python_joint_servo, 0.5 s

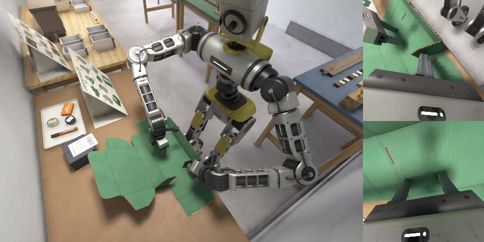R joints 88 11 -121 88 -91 58 -95, 414 -25 15, 0 0 -100, 11 99 0, 71. L joints 20 53 -36 106 -87 68 -129, 369 159 60, -3 -69 -72, -42 66 -62, 0. Torso joints 421. Base. Camera 622 378 806, -40 -47 -79, -79 62 3
right.servo_j([1.536, 0.189, -2.114, 1.541, -1.595, 1.020, -1.662])
right.gripper.move(0.071)
left.servo_j([0.349, 0.924, -0.635, 1.856, -1.518, 1.189, -2.251])
left.gripper.move(0.000)
torso.move(0.421)
base.move(0.000, 0.000, 0.000)

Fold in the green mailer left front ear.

right.servo_j([1.514, 0.187, -2.126, 1.526, -1.607, 1.003, -1.676])
left.servo_j([0.272, 0.897, -0.716, 2.046, -1.732, 1.069, -2.042])
torso.move(0.420)
